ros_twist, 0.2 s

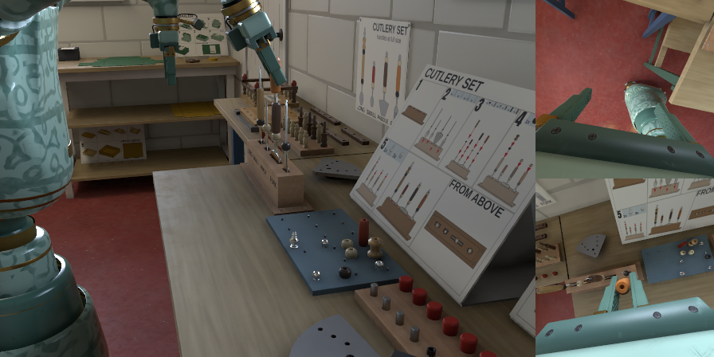R 549 -176 254, 46 0 -89, -1 -100 0, 19. L 387 317 190, 0 0 -100, 0 -100 0, 110. Base. Camera 295 -1134 402, 22 92 -33, 97 -24 -1

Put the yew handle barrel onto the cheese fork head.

right_twist: {linear: {x: -0.015, y: 0.023, z: 0.005}, angular: {x: -0.01, y: 0.00, z: 0.02}}
right_gripper: {position: 0.000}
left_twist: {linear: {x: 0.000, y: 0.000, z: 0.000}, angular: {x: 0.00, y: 0.00, z: 0.00}}
left_gripper: {position: 0.110}
cmd_vel: {linear: {x: 0.000, y: 0.000}, angular: {z: 0.00}}
